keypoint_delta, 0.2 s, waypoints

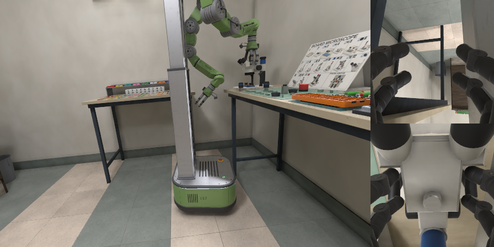R 500 -64 1362, -3 100 0, -6 0 100, 70, tips 18 -43 146, 18 43 147, -18 43 146, -18 -43 146. L 94 212 1411, -66 74 15, -22 0 -98, 50, tips 18 33 147, 18 -33 147, -18 -33 147, -18 33 147. Base. Camera 943, -2 26 97, 100 8 0

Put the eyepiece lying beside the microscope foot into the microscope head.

R500481499499499496499499505t500500500i500500500m500500500r500500500 L500500500499500495501500504t500500500i500500500m500500500r500500500 B500500500
